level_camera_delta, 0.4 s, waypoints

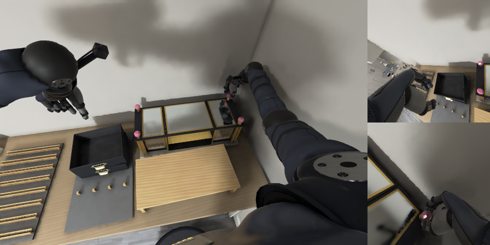R 252 622 680, 4 100 -9, -37 10 93, 23, tips 16 28 125, 24 66 126, 6 66 126, -10 40 66, -22 39 59. L -297 353 315, 0 100 -1, 82 0 -57, 29, tips 15 -25 124, 24 -68 125, 7 -69 125, -10 -40 66, -21 -39 60. Base. Head -25 52. Camera 828, 0 79 62, 100 0 0

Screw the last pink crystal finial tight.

R500500500499553500483t501520493i498491497m499489496r500500495l501501497 L500500500500500500501t500500500i500500500m500500500r500500500l500500500 B500500500
